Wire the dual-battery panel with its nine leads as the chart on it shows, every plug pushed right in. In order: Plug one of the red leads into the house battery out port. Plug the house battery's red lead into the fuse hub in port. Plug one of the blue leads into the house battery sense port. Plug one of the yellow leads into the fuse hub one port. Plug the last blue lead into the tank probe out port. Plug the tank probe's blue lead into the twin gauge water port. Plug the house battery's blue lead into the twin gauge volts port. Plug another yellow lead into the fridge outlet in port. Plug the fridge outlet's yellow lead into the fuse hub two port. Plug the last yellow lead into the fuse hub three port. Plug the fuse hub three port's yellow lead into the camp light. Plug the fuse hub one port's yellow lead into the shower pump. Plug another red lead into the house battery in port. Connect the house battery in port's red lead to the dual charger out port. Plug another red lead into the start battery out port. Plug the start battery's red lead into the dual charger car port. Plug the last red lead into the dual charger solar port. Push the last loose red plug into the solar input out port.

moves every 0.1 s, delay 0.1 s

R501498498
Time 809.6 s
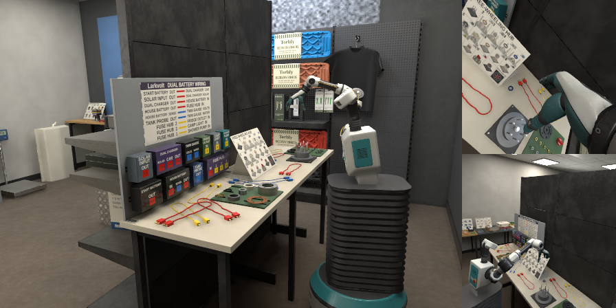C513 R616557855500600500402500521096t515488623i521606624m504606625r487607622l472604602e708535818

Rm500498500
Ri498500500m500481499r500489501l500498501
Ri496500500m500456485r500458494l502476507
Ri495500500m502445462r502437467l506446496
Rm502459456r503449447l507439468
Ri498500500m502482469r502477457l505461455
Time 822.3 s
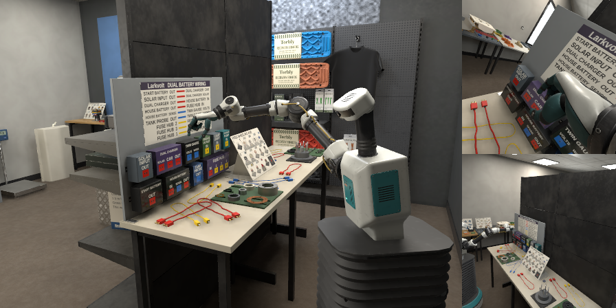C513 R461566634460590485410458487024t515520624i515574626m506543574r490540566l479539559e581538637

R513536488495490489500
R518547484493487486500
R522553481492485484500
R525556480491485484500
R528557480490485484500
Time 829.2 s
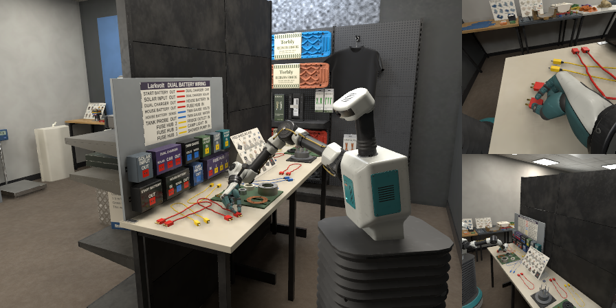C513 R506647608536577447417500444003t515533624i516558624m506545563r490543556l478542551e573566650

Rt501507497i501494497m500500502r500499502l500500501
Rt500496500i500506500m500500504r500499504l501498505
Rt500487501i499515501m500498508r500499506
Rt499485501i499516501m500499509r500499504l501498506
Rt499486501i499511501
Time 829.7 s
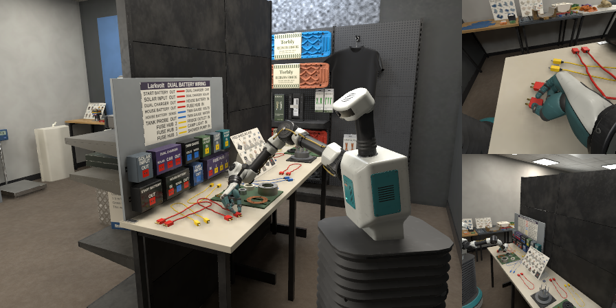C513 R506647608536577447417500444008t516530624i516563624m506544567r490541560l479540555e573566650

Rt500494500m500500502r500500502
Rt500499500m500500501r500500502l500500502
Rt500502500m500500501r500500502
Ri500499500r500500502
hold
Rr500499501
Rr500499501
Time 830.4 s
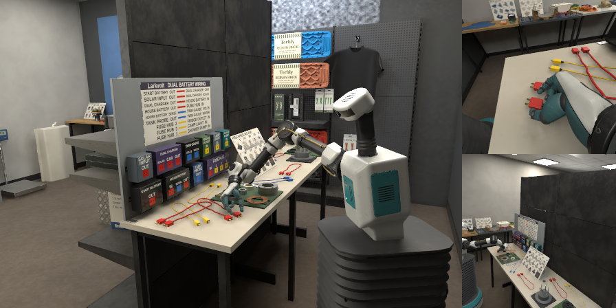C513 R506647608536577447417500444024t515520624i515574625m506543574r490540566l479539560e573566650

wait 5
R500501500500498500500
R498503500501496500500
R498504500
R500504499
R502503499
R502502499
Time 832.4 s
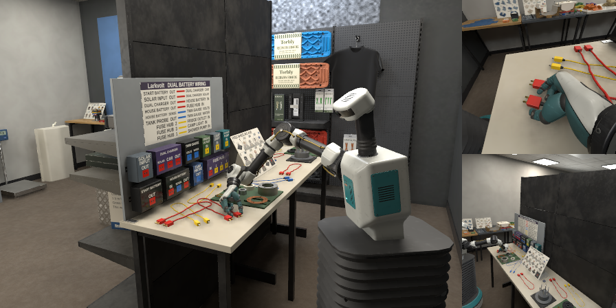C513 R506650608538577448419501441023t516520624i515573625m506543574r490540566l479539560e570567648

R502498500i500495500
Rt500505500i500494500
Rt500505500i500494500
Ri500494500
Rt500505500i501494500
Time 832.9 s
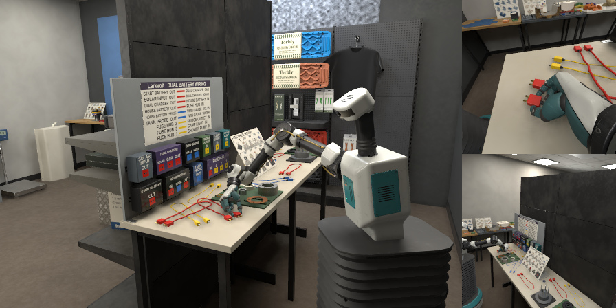C513 R506650609538577448419500441013t515527625i515566626m506543574r490540566l479539560e570567648

Rt500507498i501492498l500500499
Rt501518494i503482493m500500497r500501498l500500498
Rt502527490i504473489r500500497l501500497
Rt502519494i503482494m500500497r500500497
R501497499t501514496i502487496m500500497r500500497l501501497
R501494499m500500497r500500497
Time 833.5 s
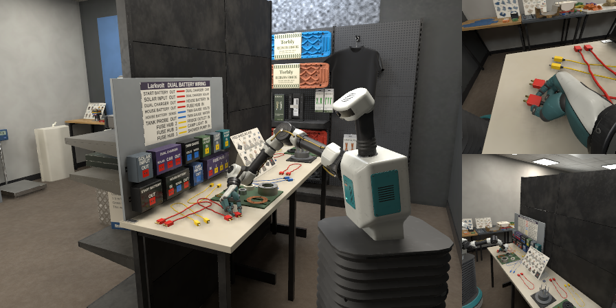C513 R506650609538577449419501441010t515528624i515563625m507543571r490540563l479539557e570567648

R501490499m500500497r500500497l500500498
R502485499m500500497r500500497l500500498
R502482499
R501480499m500500497r500501497l500501498
R501482499
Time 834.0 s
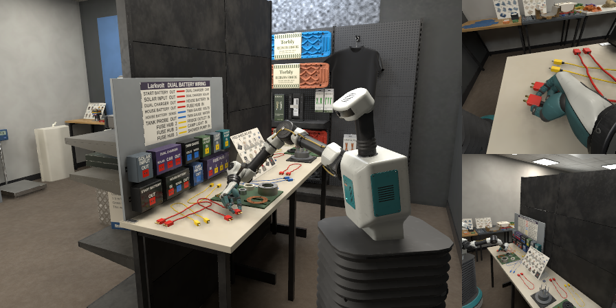C513 R506646609538577449419501441010t515528624i515564625m507544567r490540559l479540554e572565649

R501488499m500500497l500501498
R501494499m500501498r499501499
hold
hold
Rr500501499l500501499
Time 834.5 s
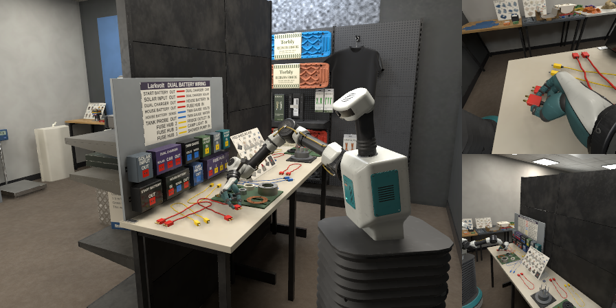C513 R506641609538577448419501441011t515528624i515564625m507545563r490542557l478541551e574564649

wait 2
R501490499
R501480500499499499500
R499468502499499500500
R496460505498499501500
R492451511498500502500
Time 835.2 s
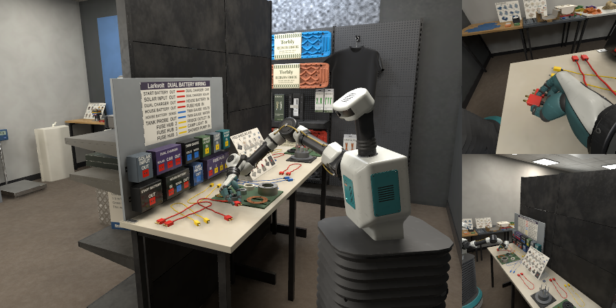C513 R506635609539576448419500441011t515528624i515564625m507545563r490542556l478542551e575562650

R488444517497500504500
R486441520498500506500
R486440520498499507500r500501500
R487439519499499508500
R489438519500498509500t501516495i502485495
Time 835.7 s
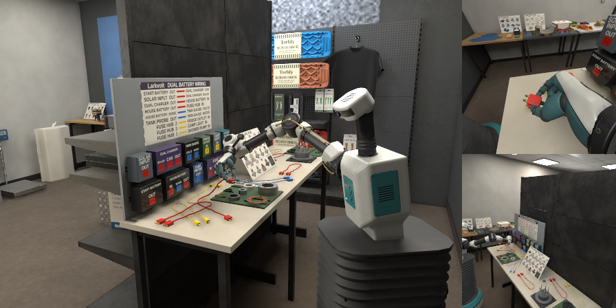C513 R499610617533577445420492441011t515528624i515564625m507545563r490542556l478542551e578556648

R493436517501496512500t501514496i502487496
R498439513503493513500
R509459503504486509500t502517495i503484494
R519484494506479503500t502520494i503481493
R525508487507474498500t503523492i504478491
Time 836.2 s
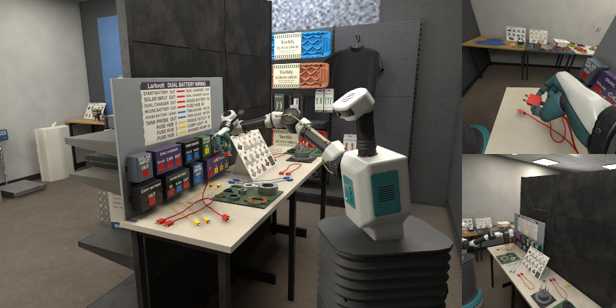C513 R496583625524583450429480433011t516528624i515564625m507545563r490543556l478542550e576550644

R527521485507472496500t502526490i504475490
R527528484505472497500t503529489i505473489
R528531486504472498500t503530488i506472488
R529530488503472499500
R530530490502472499500
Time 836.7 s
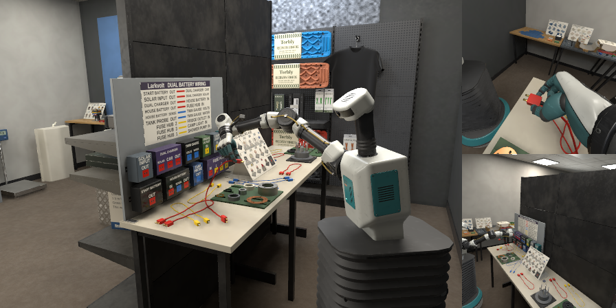C513 R509592620544586474466490407010t516529624i515564625m507545563r490543556l478542550e571550639

R530528492500474499500
R528526494499477498500
R523519497498482497500
R517512498499488497500
R511505499499494499500t502526490i505474489m500501499
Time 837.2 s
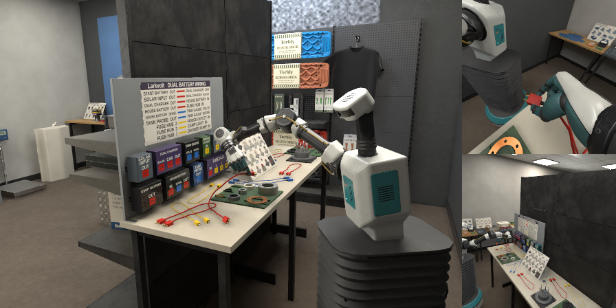C513 R523606618552585494506490401010t516529624i515564625m507545563r490543556l478542550e568550637

R505501499t500518495i503482494
Rt499513496i502487496
Rt500513496
R501498498
hold
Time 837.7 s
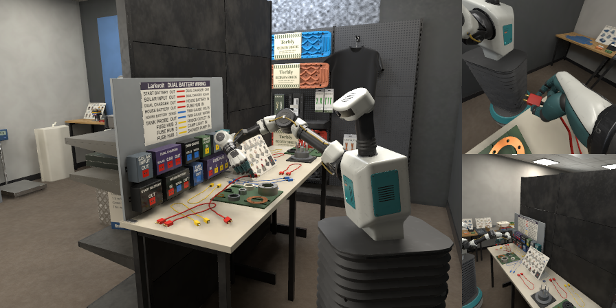C513 R525608618553585496511489401011t516528624i515564625m507546562r490543556l478542550e568550637

hold
hold
hold
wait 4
B506497509
B516491524
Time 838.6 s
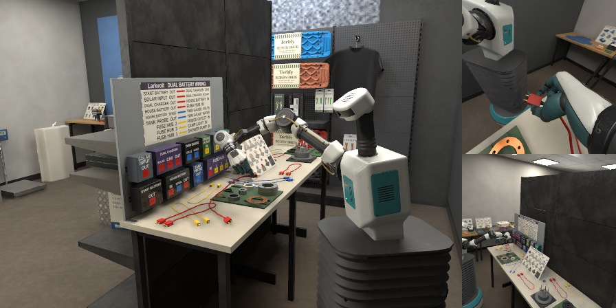C513 R525608617553585496511489401011t516528624i515564625m507546562r490543556l478542550e568550637

B526484541
R495502501500499499500 B534480553
B538479558
R499498498 B536480555
B530483547
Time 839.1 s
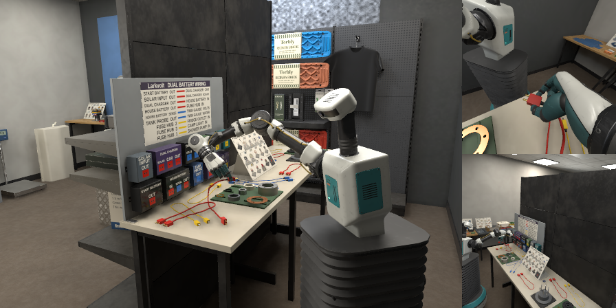C513 R496609606554584506528489405011t516528624i515564625m507546562r490543556l478542550e540551632

B519489532
B508496514
hold
hold
hold
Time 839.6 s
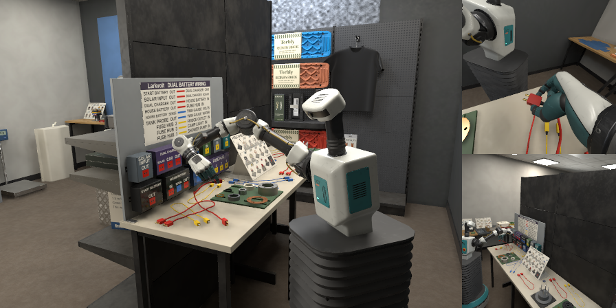C513 R486607597552585510535489407011t516528624i515564625m507546562r490543556l478542550e523550628

hold
hold
hold
hold
hold
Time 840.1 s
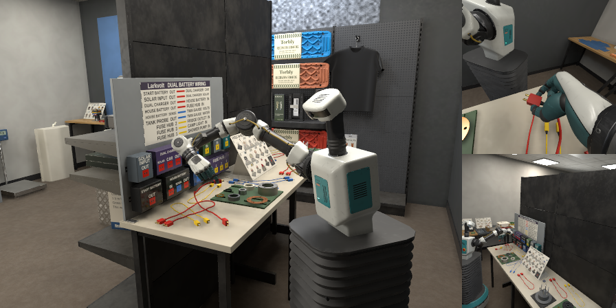C513 R485608598553584510535489407011t516528624i515564625m507546562r490543556l478542550e522551627

hold
hold
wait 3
Rt499513497i502486496
hold
hold
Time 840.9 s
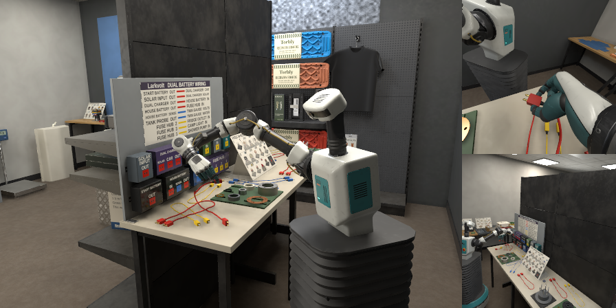C513 R485608598553584510535489407011t516528624i515564625m507546562r490543556l478542550e523550627

hold
hold
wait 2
R502501504502497502500
R503504509504494504500
R503509517507490506500
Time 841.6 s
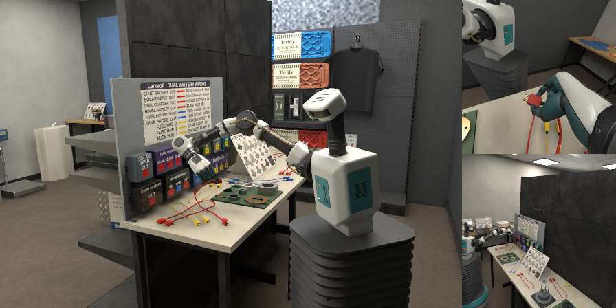C513 R485608598552585511536490407012t515528624i515564625m507546562r490543556l478542550e523550627

R503512523510487508500
R502515530512483510500t501516495i503485495
R501516534512480511500t501519494i503482494
R498516536511477510500t502522493i504479493
R496515536510475509500t502524492i504476491
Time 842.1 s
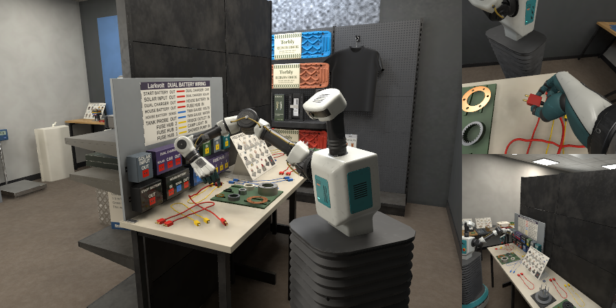C513 R485615611535587535557510418011t515528624i516564625m507546562r490543556l478542550e524549628

R494514535509474508500t502527490i504473489
R492512534508474508500t503530488i504471487
R491511533506474507500
R489510532505473506500t506529489
R488509531504472504500t506530488
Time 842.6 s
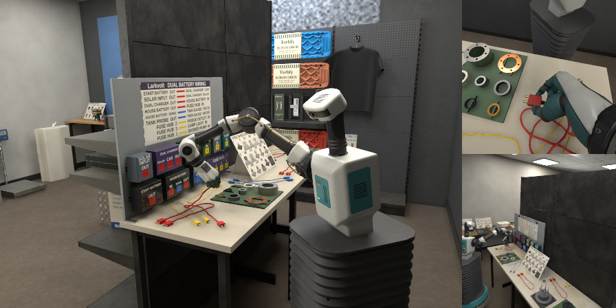C513 R480623630503584555582529451010t513529624i515563625m507546562r490543556l478542550e525548629

R487508530504472503500
R487507528504473501500
R487507527504473501500
R487506525505473500500
R487506525505473499500
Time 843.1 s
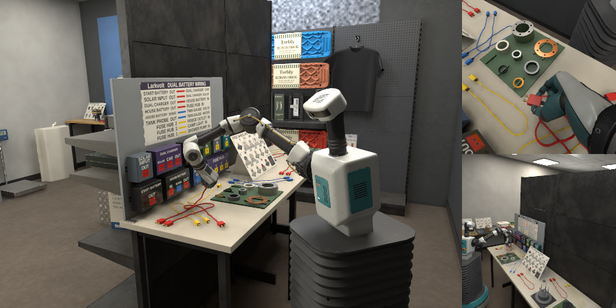C513 R472628644474580554594534494010t515529624i515563625m507546562r490543556l478542550e527548632

R486505524505473497500
R486505523506473496500
R486504521507474496500
R486504520507474496500
R486503520507474495500
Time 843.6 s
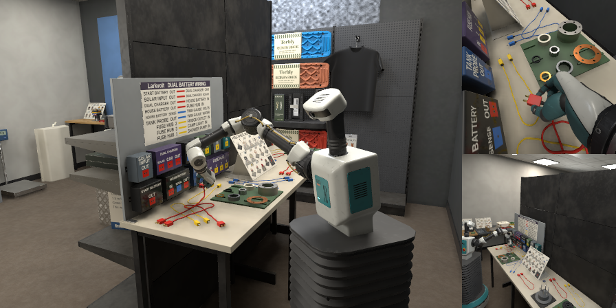C513 R463631656455577544587528540010t515529624i515563625m507546562r490543556l478542550e529550635

R486503520508475494500
R486503519509475493500
R487502517509475493500
R489502515509478493500
R490501513508481494500t505527490i505475489
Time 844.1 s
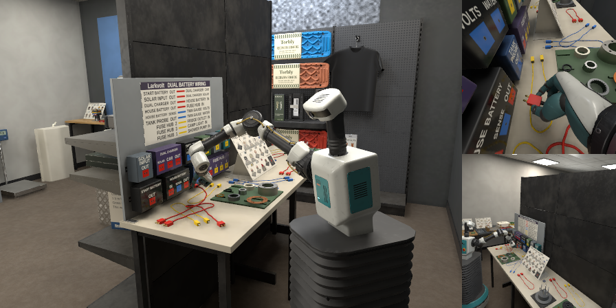C513 R455634665446578532564513576010t515529624i515563625m507546562r490543556l478542550e531553640

R493500509507486496500t504519494i503482494
R495499506505490497500t502513496i502487496
hold
R500498501501498499500
hold
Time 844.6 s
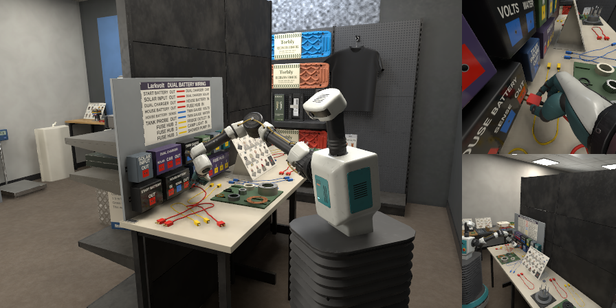C513 R451635670445579528545500589011t517528624i515564625m507546562r490543556l478542550e531555642

hold
R502498499
R502498500500499499500
R501498502501498496500
R500498504501497494500t499513497
R499498504501498494500
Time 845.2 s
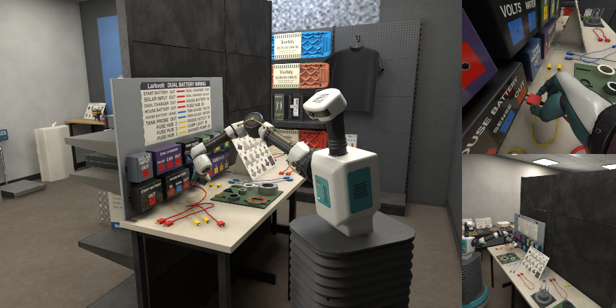C513 R451635670446580527544499590011t517528624i515564625m507546562r490543556l478542550e532555642

R500498503501498495500
R500498502501498497500
R501498501500499498500
hold
hold
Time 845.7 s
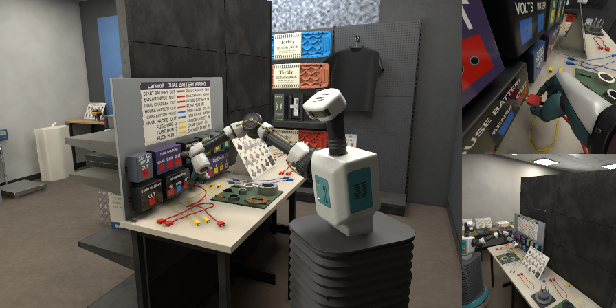C513 R451635672452583526541495591011t516528624i515564625m507546562r490543556l478542550e530555641

hold
hold
hold
R501497500
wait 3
R501498499499500500500
R500497499498501500500
R500497500t499514496
R500498500
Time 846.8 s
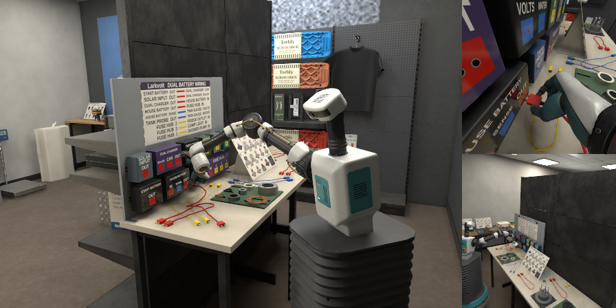C513 R450635672452584525541496591011t516528624i515564625m507546562r490543556l478542550e530555641

R500499501
R499498501
R499498501
R499497500
R499498500
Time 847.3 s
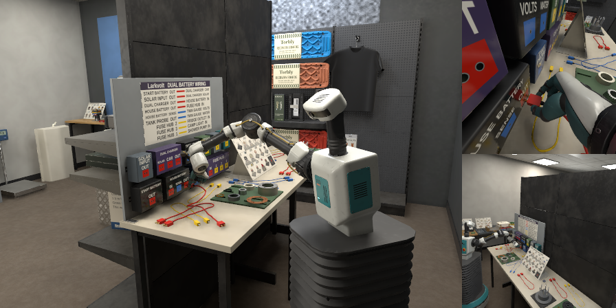C513 R449635673452584525542496591011t515528624i515564625m507546562r490543556l478542550e530556641

Rt501517495i503483494
Rt502519494i504480493
R500498500500500501500t502522492i504477491
Rt503525491i505474489
Rt503528490i505471488
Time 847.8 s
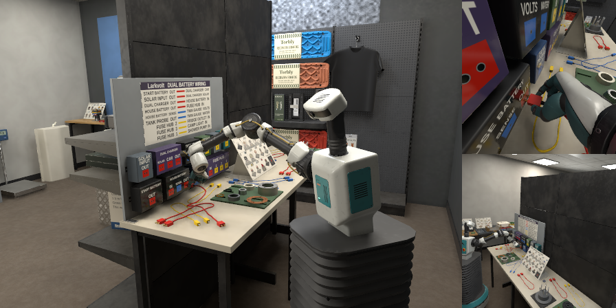C513 R449635673452584525542496591011t515529624i516564625m507546562r490543556l478542550e529556640

R499498499500501501500t504529489i506470487
R498498498501502501500
R497499498501503501500
R497500499
R496499500
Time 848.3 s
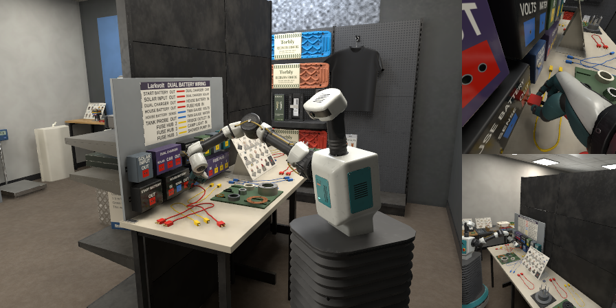C513 R449635673452584527544496589010t515530624i515564625m507546562r490543556l478542550e528556639

R497497501
R497496501
R496495499
R495496498
R494498498
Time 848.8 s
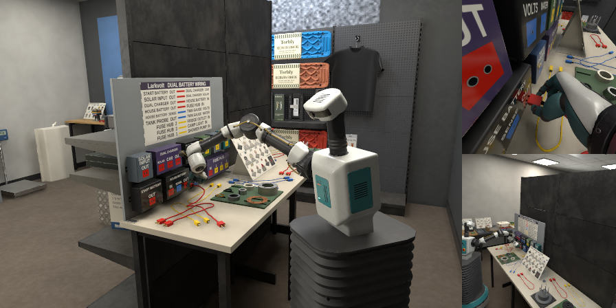C513 R448635673453584528545496589010t515530624i515564625m507546562r490543556l478542550e527556638

R494499499
R494500501
R494499502
R494498503
R494497502
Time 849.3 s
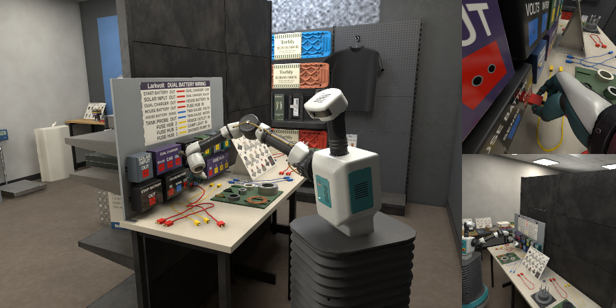C513 R447635673453584528546496589009t514531624i515565625m507546562r490543556l478542550e526557637

R494498501
R494498500
hold
hold
R500498499t504520493i504476491
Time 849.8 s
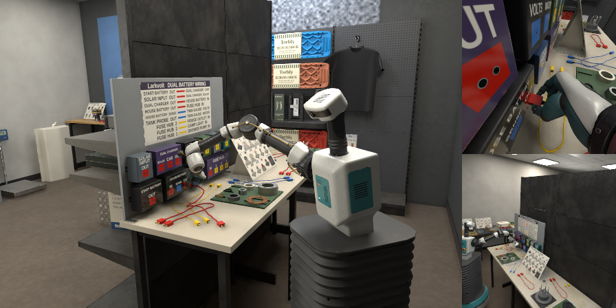C513 R446635673453584528546496589009t514531624i515565626m507546562r490543556l478542550e525557637

R503498499t501507498i501491498
R503498499t500499500i500501500
R503498499t499497500i500503500
Rt499495500i500505500
Rt500491500i501507499m500499505r500498504l500498504
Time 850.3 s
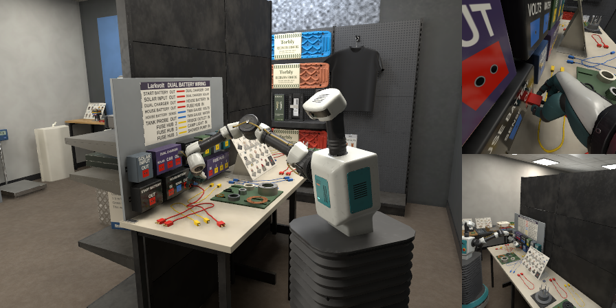C513 R447635673452583527545496589014t514528624i515568626m507546562r490543556l478542550e526556638

Rt500493501i500505500m500499506r500499503l500499503
Rt501496501i500502500m500498508r500498507l501498506
Rm499499507r500500504l501499502
Rt501500500r500500504l500500502
Rm500500503r500500502l500500502
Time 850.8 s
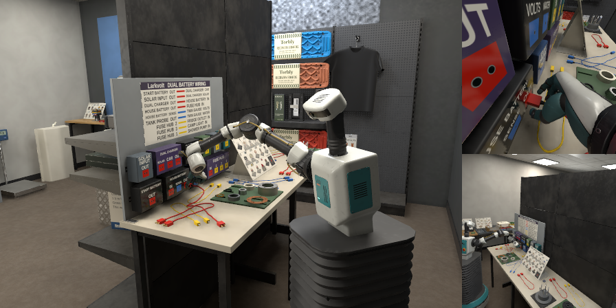C513 R447635673452583527545496589022t515521625i515573626m506543572r490541563l479539556e527556638

R505497497t500499500r500500502
R511494494500500501500
R517488491m500500501r500499501l500500502
R520481490r500499501
R521476489r500499501
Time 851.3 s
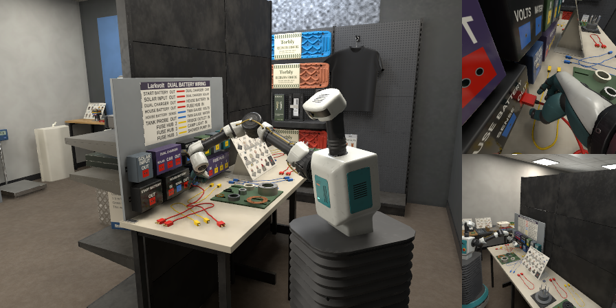C513 R451633671451583527545497589023t515520625i515573626m507543574r490541565l478539559e530555640

R521473489l501500501
R520475484496503502500
R518479475491507506500
R515486466485512510500
R512492462481516512500
